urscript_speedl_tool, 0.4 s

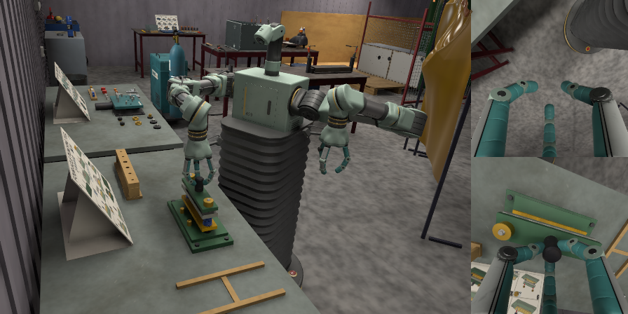R -84 582 1089, 4 100 0, 21 -1 -98, 23, tips 0 -17 146, 20 11 146, -16 10 146. L 348 523 1121, 0 100 -1, -35 0 94, 44, tips 0 30 147, 26 -15 146, -26 -15 147. Base. Camera 753, 3 41 91, 100 -7 0

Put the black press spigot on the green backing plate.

speedl(in_tool([0.000, 0.000, 0.002, 0.02, 0.00, -0.39]), a=5) # right
rq_move(211) # right
set_thumb([-0.005, -0.037, 0.016]) # right
set_index([0.069, 0.033, 0.038]) # right
set_middle([-0.060, 0.025, 0.031]) # right
speedl(in_tool([0.000, 0.000, 0.000, 0.00, 0.00, 0.00]), a=5) # left
rq_move(176) # left
set_thumb([0.000, 0.000, 0.000]) # left
set_index([0.000, 0.000, 0.000]) # left
set_middle([0.000, 0.000, 0.000]) # left
set_base([0.000, 0.000, 0.000])
